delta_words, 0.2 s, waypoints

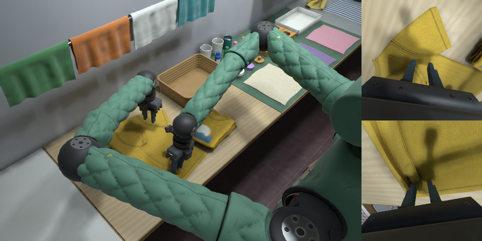R 2 996 721, -13 98 -15, 63 19 75, 29. L -122 970 964, 1 100 0, 89 -1 -46, 30. Base. Camera 1027, 1 71 70, 100 -2 0

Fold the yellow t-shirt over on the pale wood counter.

R left 1 down 8 near 1 L right 0 B500500500
